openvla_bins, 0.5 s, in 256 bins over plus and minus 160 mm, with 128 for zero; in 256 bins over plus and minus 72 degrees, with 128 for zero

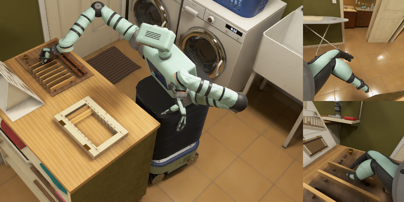R -649 -233 2107, -52 81 27, -69 -58 43, 4, tips 13 27 104, 13 51 105, 6 37 62. L 85 94 1616, -66 73 19, -70 -68 19, 81, tips 13 10 103, 18 -89 104, 3 -89 105. Base. Camera 1505, 10 -67 -74

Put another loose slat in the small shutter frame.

128 128 128 128 128 128 0 128 131 128 129 123 128 128 128 128 128 128 128 128 128 128 255 128 128 128 128 128 128 128 128 128 128 128 128
